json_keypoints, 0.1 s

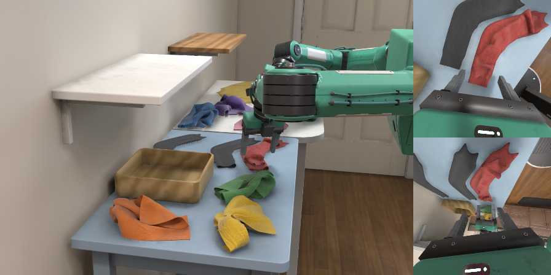R 487 -161 951, 17 72 -67, -96 -3 -28, 70. L 503 45 856, 14 -31 -94, -90 -43 0, 79. Base. Camera 376 1408 1328, 19 -93 -31, -98 -21 1
{"right": {"points": [467.0, -247.6, 1031.8, 530.8, -159.4, 964.0, 444.2, -162.3, 938.9]}, "left": {"points": [485.7, 81.2, 969.1, 458.6, 23.4, 856.2, 547.5, 65.8, 856.1]}, "base": [0.0, 0.0, 0.000]}

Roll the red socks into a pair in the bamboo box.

{"right": {"points": [463.3, -250.5, 1029.3, 532.6, -160.4, 969.9, 445.5, -153.8, 947.1]}, "left": {"points": [491.1, 82.3, 963.3, 455.6, 29.3, 850.4, 549.8, 58.0, 850.2]}}
